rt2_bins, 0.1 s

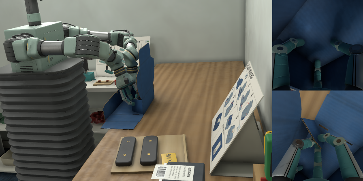R 510 -46 51, 38 -14 -91, -92 3 -39, 0, tips 0 -5 146, 10 2 144, -4 3 146. L 472 106 17, 0 1 -100, -21 -98 -1, 74, tips 0 44 146, 39 -23 146, -40 -23 146. Base. Camera 920 -1463 583, -26 92 -30, 97 24 -9

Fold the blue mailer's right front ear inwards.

0 128 128 128 128 128 128 244 128 115 133 142 136 135 112 137 136 128 128 128 128 128 128 123 128 128 128 128 128 128 128 128 128 128 128 128
